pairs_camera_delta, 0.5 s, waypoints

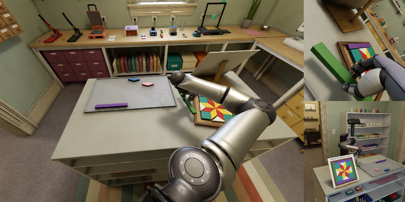R 204 -7 678, -1 68 73, 96 -19 19, 17, tips 13 24 104, 20 53 105, 5 53 105, -9 36 47. Base. Head -50 47. Camera 556, 0 -68 -73

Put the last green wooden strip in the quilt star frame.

position x=+67 y=+10 z=+1 rotation rx=+0.0 ry=+18.0 rz=+18.4 grip=-15 thumb thumb_x=+1 thumb_y=+14 thumb_z=-4 index index_x=-1 index_y=-7 index_z=-2 middle middle_x=-1 middle_y=-6 middle_z=-3 ring ring_x=+0 ring_y=+0 ring_z=+1 | base forward=+0 left=+0 turn_left=+0.0
